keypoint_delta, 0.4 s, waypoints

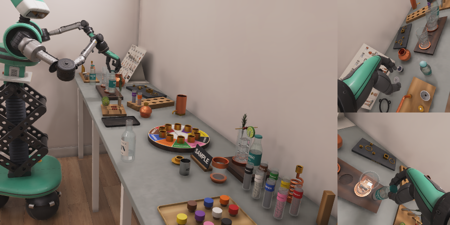R -327 383 2001, 0 100 0, 94 0 35, 16, tips 15 30 124, 23 59 125, 7 62 125, -10 43 56, -22 42 51. L -534 329 2458, 0 100 -1, -97 0 26, 40, tips 15 -19 124, 24 -75 125, 6 -75 125, -10 -40 66, -21 -39 60. Base. Camera 568, 2 30 95, 100 -7 0

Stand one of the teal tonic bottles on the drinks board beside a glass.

R497508498519499508491499497t502519494i498488495m499491496r500500500l500500500 L500500500504500498495500501t500501500i500500500m500500500l501500499
